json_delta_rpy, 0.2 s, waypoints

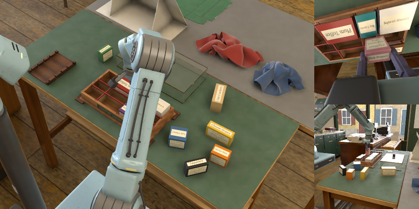R 499 301 134, 1 -1 -100, 1 -100 1, 46. Base. Camera -264 -338 1219, 53 37 -76, 60 -80 3

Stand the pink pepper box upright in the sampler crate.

{"arm": {"position": {"x": -8.4, "y": 11.6, "z": -7.7}, "rotation": {"roll": 0.0, "pitch": 0.1, "yaw": -1.1}, "grip": 0.51}, "base": {"forward": 0.0, "left": -0.2, "turn_left": 0.0}}
